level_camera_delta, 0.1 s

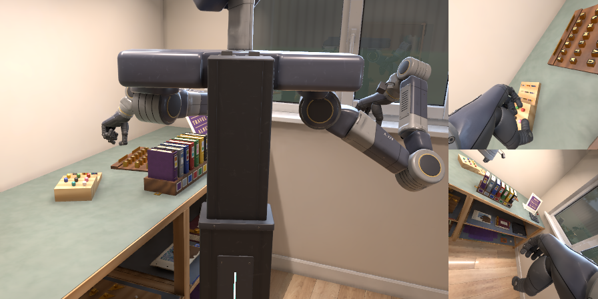R 458 300 1309, 0 99 14, -60 -11 79, 50, tips 15 14 124, 21 79 125, 4 79 125, -13 80 122, -27 82 109. L -392 425 1499, -6 98 -17, 81 -5 -59, 14, tips 17 -27 106, 17 -67 107, 6 -43 74, -10 -40 66, -21 -39 59. Base. Camera 590, 0 28 96, 100 -2 0

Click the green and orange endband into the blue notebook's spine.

R500500500500500500501t500500500i500501500m500500500r500500500l500500500 L475499505499482502499t500500500i500500500m500500500r500500500l500500499 B500500500
